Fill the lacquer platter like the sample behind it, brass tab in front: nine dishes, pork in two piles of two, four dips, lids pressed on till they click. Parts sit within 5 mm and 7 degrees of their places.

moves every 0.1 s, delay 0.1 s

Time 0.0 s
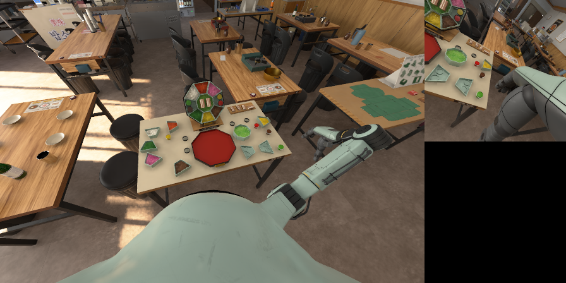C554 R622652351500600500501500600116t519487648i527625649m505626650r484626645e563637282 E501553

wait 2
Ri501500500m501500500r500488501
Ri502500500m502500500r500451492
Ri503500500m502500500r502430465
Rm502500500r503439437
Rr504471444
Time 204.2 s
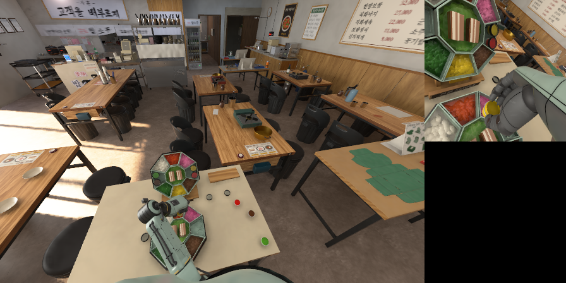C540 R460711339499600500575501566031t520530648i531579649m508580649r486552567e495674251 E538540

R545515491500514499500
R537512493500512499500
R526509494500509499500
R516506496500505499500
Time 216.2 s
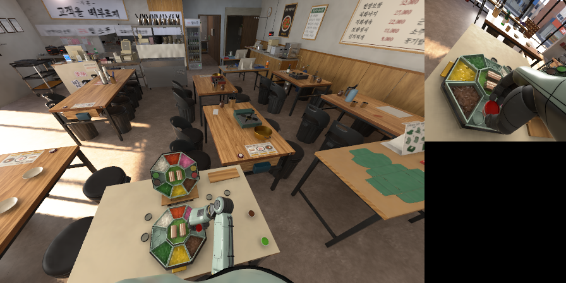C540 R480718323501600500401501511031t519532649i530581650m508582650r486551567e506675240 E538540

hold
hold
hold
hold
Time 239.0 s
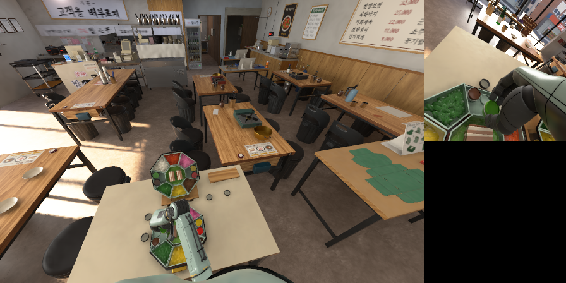C540 R427719322502600499401502514031t520531649i531581650m508580650r486551567e498674251 E538540

R478500502500498502500
R488500501m499495498r500501500
R494499502501499501500
R497499501
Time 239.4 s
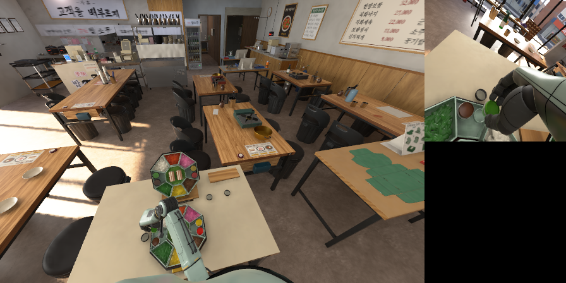C540 R418719323501600500401501510031t520531649i530581650m508580650r486552567e495674254 E538540

hold
hold
hold
hold
R501508500
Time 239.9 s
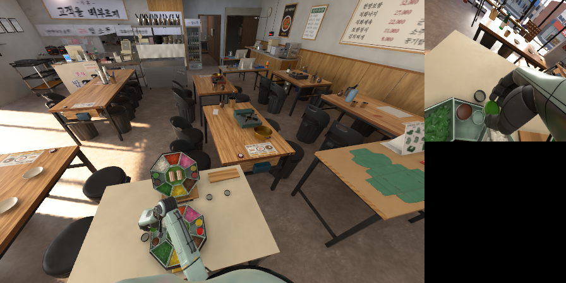C540 R417718323501600500400501510031t520531649i530581650m508580650r486552567e495674254 E538540

R502516500500501501500
R502518499
R500517499
R500516500
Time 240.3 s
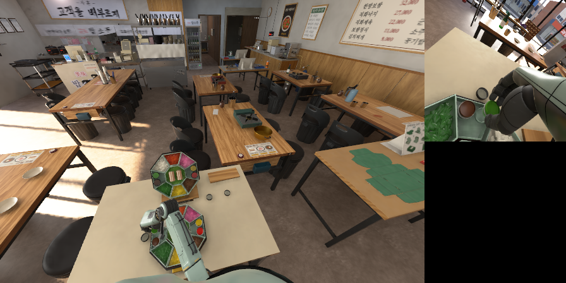C540 R418725322500600500401500511031t520531649i530581650m508580650r486552567e496674253 E538540

R500515500
R500513500
R500510500
R500507500
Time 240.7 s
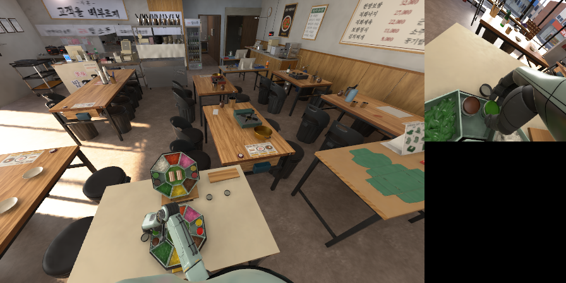C540 R418731322500600500401500511031t520531649i530581650m508580650r486552567e496674253 E538540

R500503500t499506499i500498500m500496499
R500501500t500502500i500499500m500499500
Rt500499500i500501500m500501500
hold
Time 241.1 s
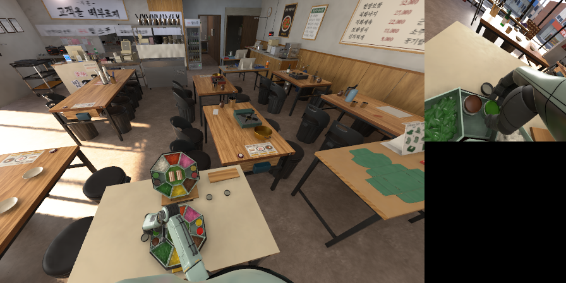C540 R418732323500600500401500511033t520530649i531581650m508581650r486552567e496674253 E538540

Rt500499500i500501500m500501500
Rt500499500i500501500m500501500
Rt500497500i500503500m500503500
Rt500494500i500506500m500508500r500498503
Rt500495500m500507500r500497507
R500500500t500497500m500504500r500497508
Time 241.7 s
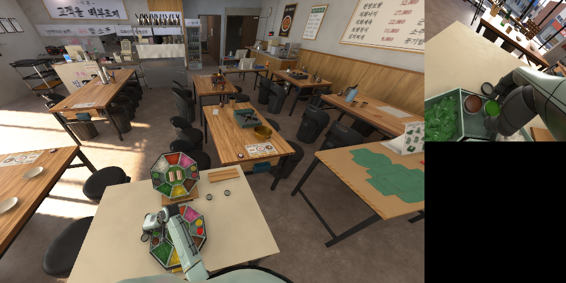C540 R418733322500600500401500511044t519525649i531587650m508588650r487550570e496674253 E538540

Rr500498508
Rr500500506
Rr500500504
hold
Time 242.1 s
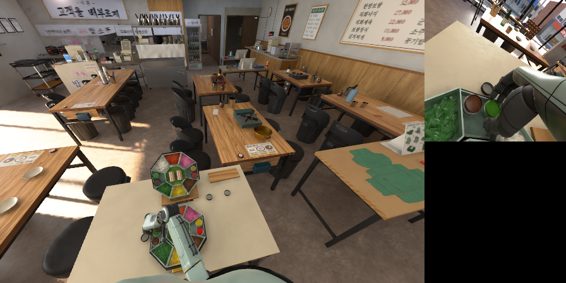C540 R418733322500600500401500511046t519524649i531588650m508589650r487548579e496674253 E538540

Rm501500500
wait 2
R500496500
R500490500
R500484500
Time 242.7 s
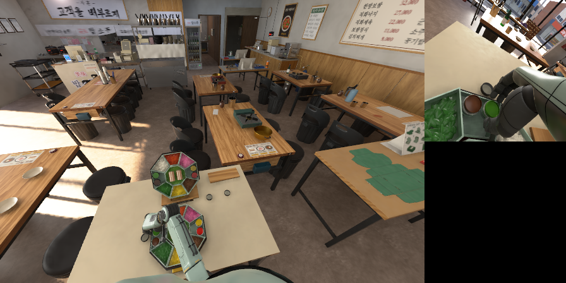C540 R418731322500600500401500511046t519524649i531588650m509589650r487548579e496674253 E538540

R500481500t500499500i500502500m500501500
R497483499500504500500t500495500i500505500m500505500
R493487498500508500500t500494500i500506500m500506500
R489492497500513500500
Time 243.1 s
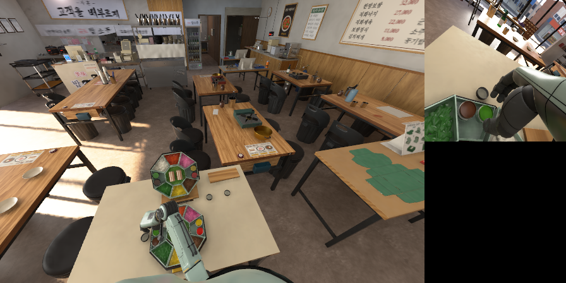C540 R416724322500600500401500517054t519520649i531592650m509593650r487548579e496674252 E538540

R486495497499516500500
R484497497500518500500
R484498497500518500500
R484499496500518500500
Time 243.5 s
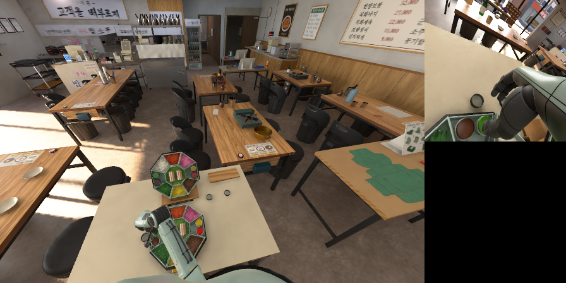C540 R409722321500600499411500545058t519518649i531594650m509595650r487548579e496674249 E538540

R484499496500518500500
R485500497501518500500
R486500497501517500500
R487500497500515500500
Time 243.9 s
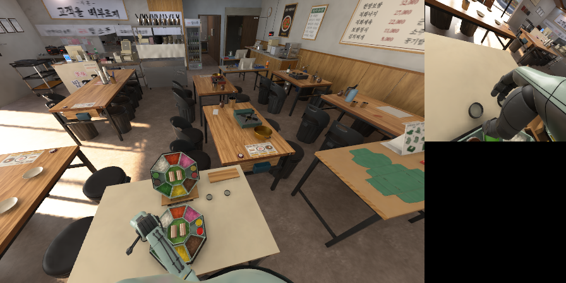C540 R403722319500600500424500565058t519518649i531594650m509595650r487548579e494674248 E538540

R489500498500512500500
R492501498500509500500
R495501498500506500500
R498500499501503500500
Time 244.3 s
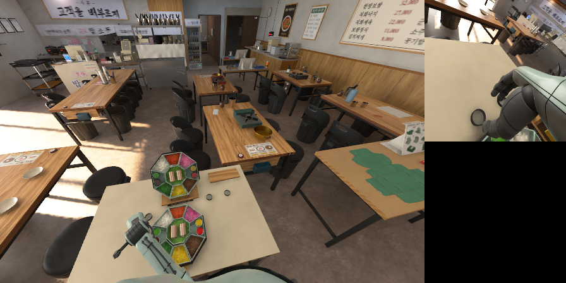C540 R399722319500600499434501576058t519518649i531594650m509595650r487548579e492674249 E538540

hold
R500500500
hold
R500501500
R502508499
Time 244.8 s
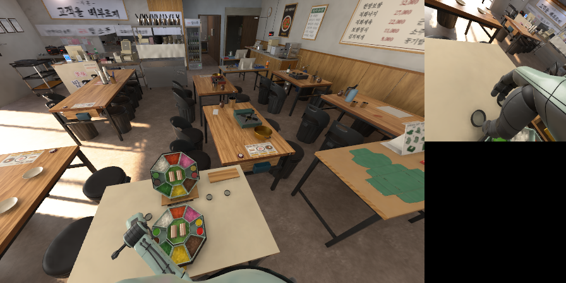C540 R399722319500600500435500576058t519518649i531594650m509595650r487548579e492674248 E538540

R503515498499500500500
R503521498
R501524499500500501500
R500525500
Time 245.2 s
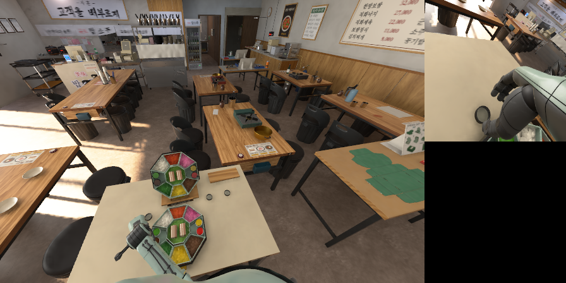C540 R400732318500600499435500576058t519518649i531594650m509595650r487548579e493674248 E538540

R500523500t500504500i500498500m500498500
R500519500t500507500i500495500m500494500
R500515499t500510500i500491500m500491500
R500510499t500511500i500489500m500489500
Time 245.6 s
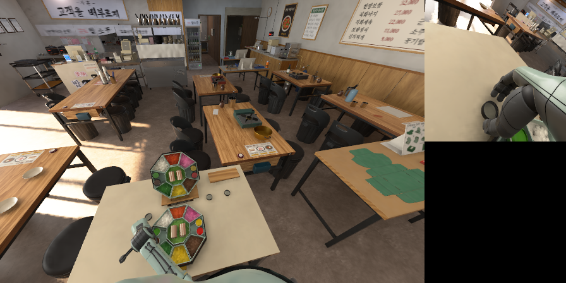C540 R400740318500600499435500576047t519524649i531590650m509589650r487548579e493674248 E538540

R501506500t500501500i500499500m500498500
R501503500t500505499i500498499m500497499r500500498
Rt500506498i500499499r500500496
Rt500506499
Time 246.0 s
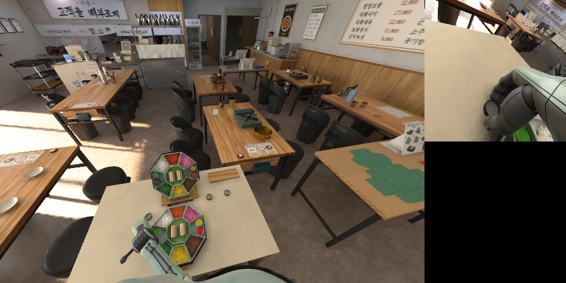C540 R400741318499600499435500576039t520528648i531585649m509586650r487548578e492674248 E538540

Rt500506499i500497500m499496499r500500496
Rr500500497
Rr500500497
Rt500506499r500501497
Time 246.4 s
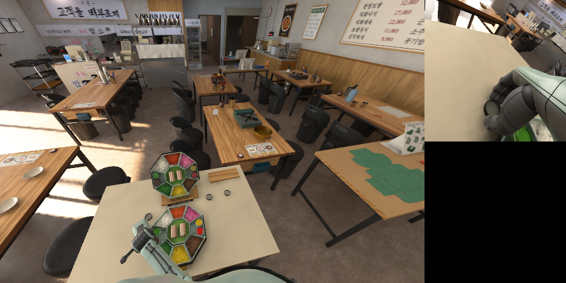C540 R400741318499600499435500576038t520528648i531584650m508585650r487548573e492674248 E538540

hold
Rr500501497
R501501500
R501498500r500501497
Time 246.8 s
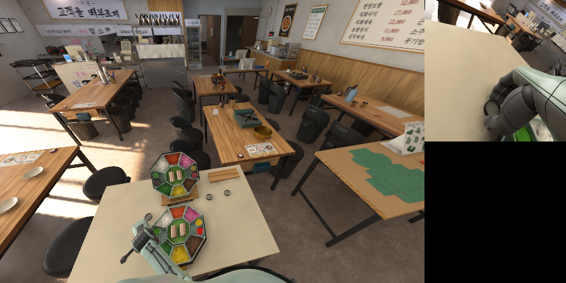C540 R400741318499600499435500576038t520529648i531584650m508585650r487550570e493674248 E538540

R500493500
R500484500
R500478500r500501499
R500473500
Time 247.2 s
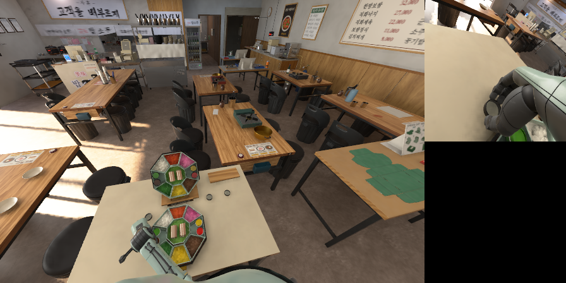C540 R400735318499600500435500576038t520529648i531584650m508585650r487551568e493674248 E538540

R500471500
R500474500
R500479500
R502488501500497499500
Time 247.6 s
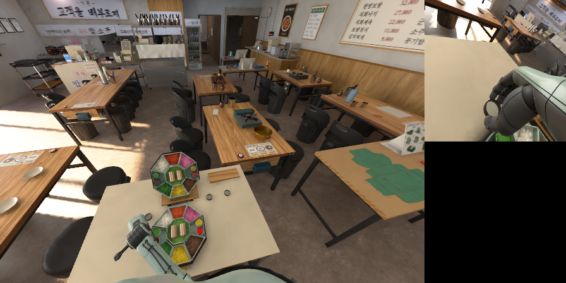C540 R400724318499600500435500576037t520529648i531584650m508585650r486551567e493674248 E538540

R505495502500493500500
R509498502500489500500
R512499503500486500500
R513499504499484500500
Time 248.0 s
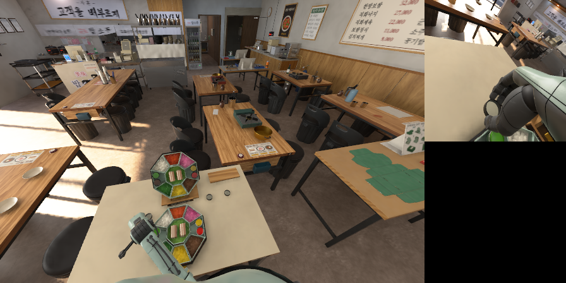C540 R404722319500600500424500565037t520529648i531584650m508585650r486551567e495674247 E538540

R514499504500483500500
R514499504500482500500
R514500503500482500500
R515500504500482500500
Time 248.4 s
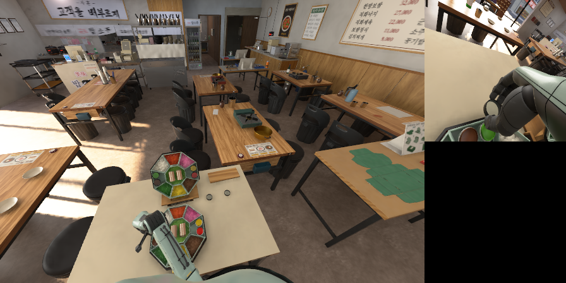C540 R411722321500600500408500539037t520529648i531584650m508585650r486551567e497674249 E538540

R516500504500481500500
R514500504499483500500t499506499i499497499m501496499
R512501504499485500500
R509501503500489500500
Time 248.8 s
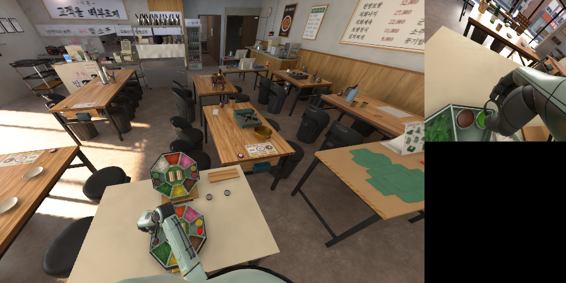C540 R416722322499600499401499517037t519528648i530584649m508585649r486551567e496674252 E538540

R506501501500493499500
hold
R501500500500499500500
R501500500500499500500
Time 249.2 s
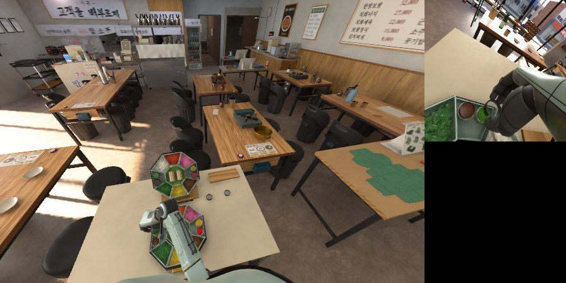C540 R418722322500600500401500510037t519528648i530583649m509585649r486551567e496674253 E538540

hold
hold
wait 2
R499507500
R499515499t501507499m500497500
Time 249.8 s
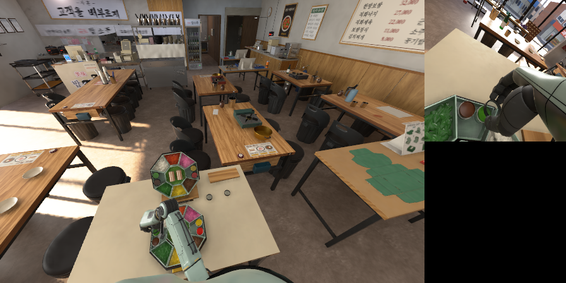C540 R418723322500600500400500510037t519528648i530583649m509585649r486551567e496674253 E538540

R500516499
R501512499
R500509500
R500507500
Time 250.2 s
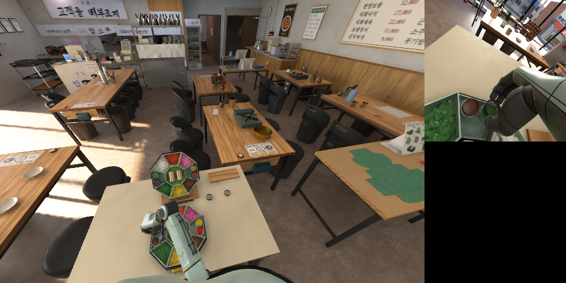C540 R418729322500600499400500510037t519529648i530584649m509585650r486551567e496674253 E538540

R500505500
R500503500t501505499i500498500
Rt500502500i500499500m500499500
R500500500t500499500i500501500m500501500
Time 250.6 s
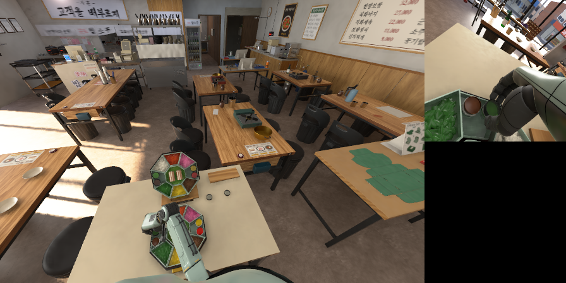C540 R418731322500600499400500510038t519528648i531584650m509585650r486551567e496674253 E538540

hold
Rt500499500i500501500m500501500
Rt500499500i500501500m500501500
Rt500497500i500503500m500503500
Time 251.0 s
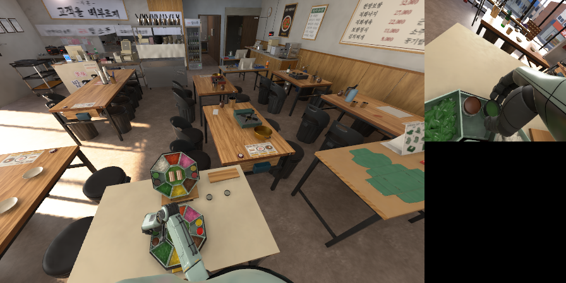C540 R418731322500600500400500510041t519527648i531585650m509587650r486551567e496674253 E538540

Rt500496500i500504500m500504500
Rr500499503
Rr500498507
Ri500501500r500498509
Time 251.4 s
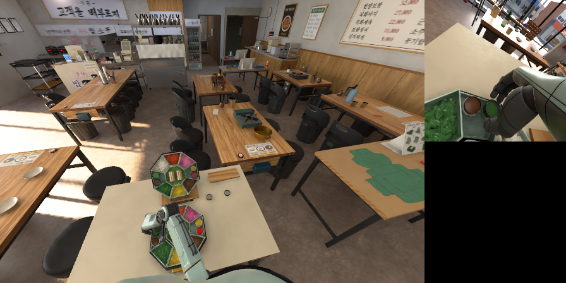C540 R418731322500600500400500510048t519523648i531589650m509590650r487550570e496674253 E538540

Rt500499500r500498508
Ri500501500r500499505
Rr500500503
hold
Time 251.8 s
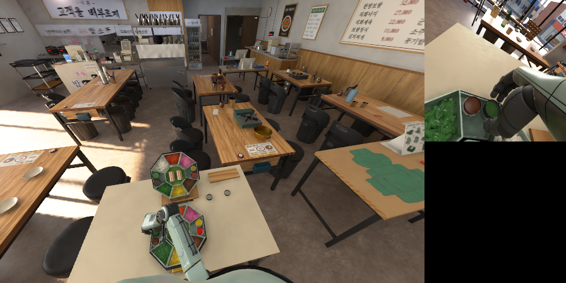C540 R418731322500600500400500510049t519522648i531590650m509591650r487548579e496674253 E538540

R500499500r500500501
R500495500
R500491500
R498491500
R495493500
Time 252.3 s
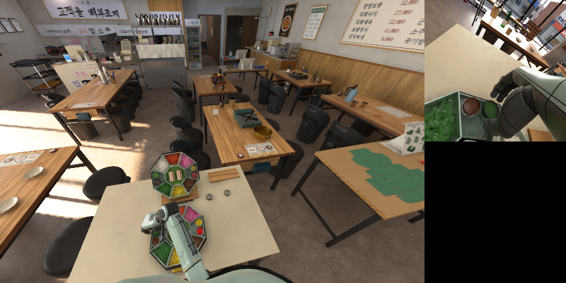C540 R417728322500600500400500510049t519522648i531590650m509591650r487548579e496674253 E538540

R489496501
R483498502
R482500502
R486502502
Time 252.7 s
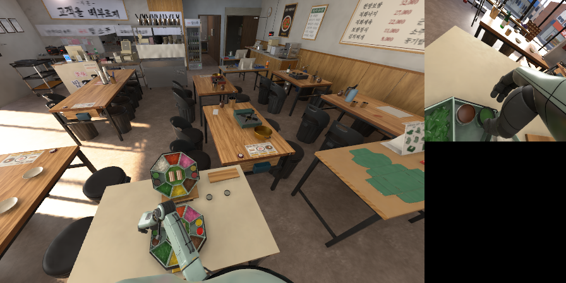C540 R411727323500600499400500510049t519522648i531590650m509591650r487548579e493673256 E538540

R493503501
R498505500
R500511500
R500516500
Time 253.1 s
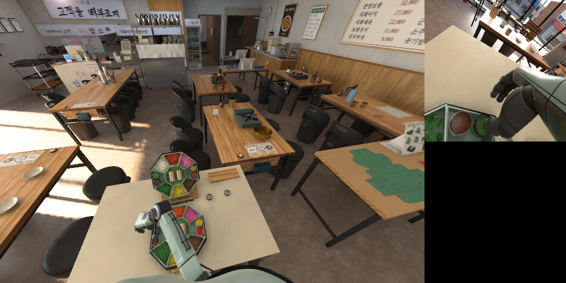C540 R409729323500600499400500510050t519522648i531590650m509591650r487548579e491673257 E538540

R501516500
R502517499500500500500
hold
R501515498
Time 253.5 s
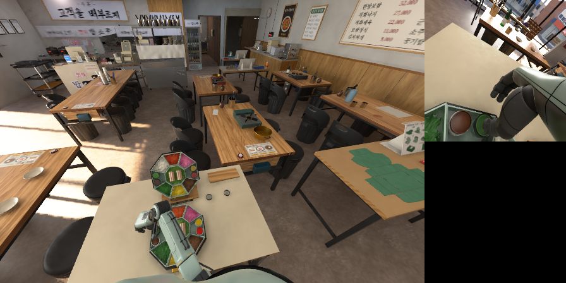C540 R408730325502600500401502510050t520522648i531590650m509591650r487548579e490672259 E538540

R501509498t499501501
R502503498
R502497499
R504492499t500500501
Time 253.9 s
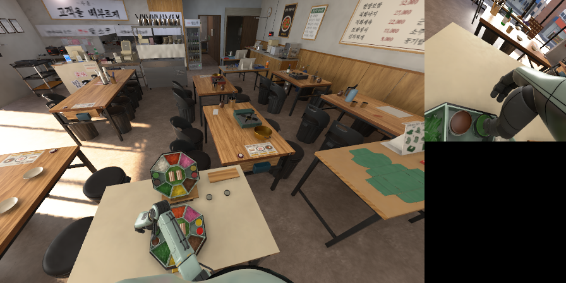C540 R409729323502600499401502510049t519523649i531590650m509591650r487548579e491673257 E538540

R510491498
R516495497
R518500497
R515503498t500500499
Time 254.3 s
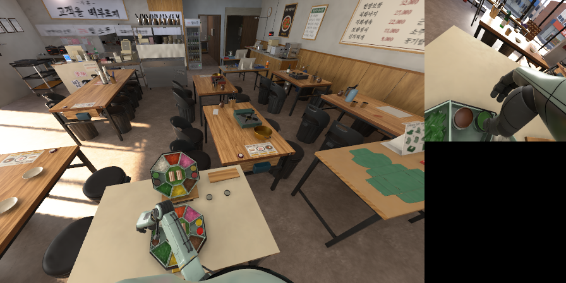C540 R414727323500600500401500510050t519522649i531590650m509591650r487548579e495674254 E538540

R509508499
R504511499t500503499i500499500m499497499
R501510500t500507500i500496500m499493499
R500508500t500510500i500492500m500490499
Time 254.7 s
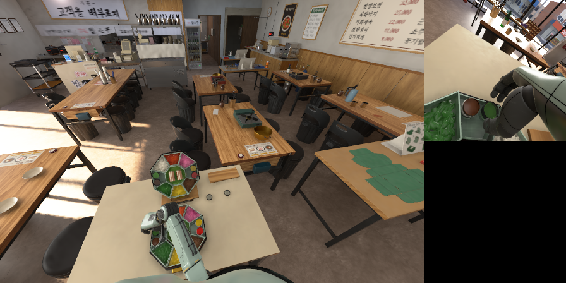C540 R418730322500600500400500510047t519524648i531590650m508589650r487548579e496674253 E538540

R500505500t500509500i500490500m500495500
Rt500499500i500501500m500501500
Rt501503499i500503500m500499499r500500499
Rt501505499i499502500m500498499r500500496
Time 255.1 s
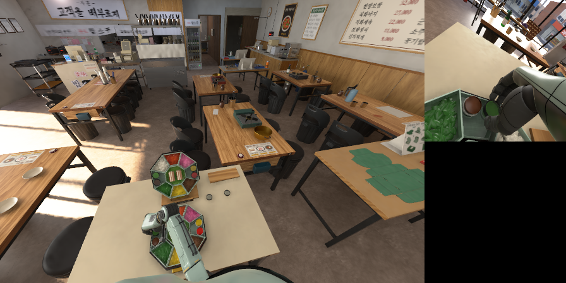C540 R417731322500600500401500510039t519527649i531584650m508585650r487548579e496674253 E538540

R499500500t501506499i500498500m500496500
R499498500r500500496
R500497500t500506499r500500497
R500496500i500498500m500496499r500500497
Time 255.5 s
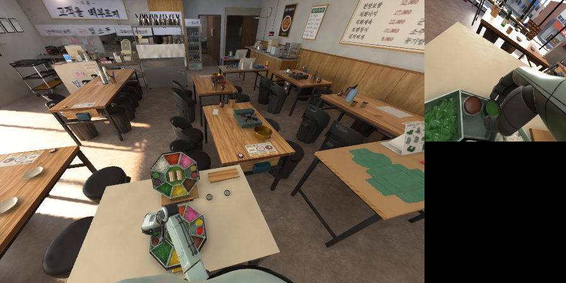C540 R417731322500600500400500510038t520528648i531585650m508585650r487548575e496674253 E538540

Rt500506499m500495498r500501497
Rr500501497
hold
Rr500501498
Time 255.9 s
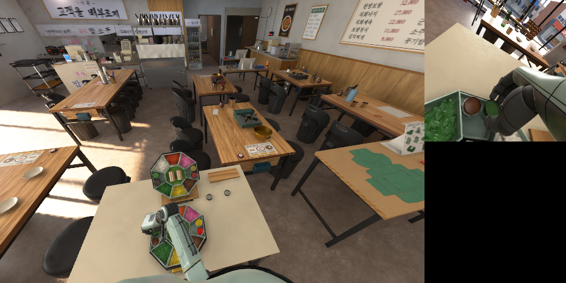C540 R417730322500600500400500510037t520528648i531584650m508584650r487549571e496674253 E538540

hold
R500502500
R500503500
R500504500
R500504500t500505499m500497499
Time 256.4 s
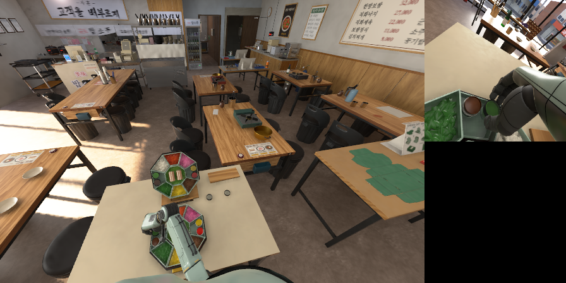C540 R417731322500600500401500510037t520528649i531584650m508584650r487550570e496674253 E538540

Rt500502500i500499500m500499500
Rt501500500i500501500m500501500
Rt500499500
Ri500502500m500501500
